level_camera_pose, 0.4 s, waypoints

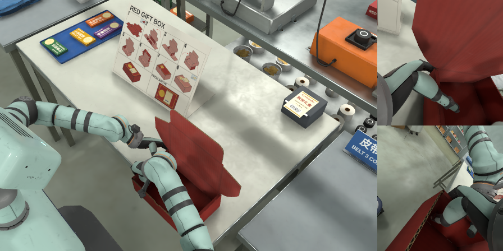R -163 1033 595, 1 100 0, -70 1 71, 18, tips 12 22 104, 13 51 104, 3 52 104. L -80 1008 652, 55 35 -76, -62 -44 -65, 81, tips 13 11 103, 18 -89 104, 3 -90 105. Base. Camera 1870, -1 78 62, 100 1 0
R459758399501600500430501571018t500500500i500500500m500500500 L480752413555535424438456435081t500500500i500500500m500500500 B500500500

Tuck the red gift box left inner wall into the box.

R458758399501600500429501571000t504531487i503475490m501487496 L480752413555535425438456434081
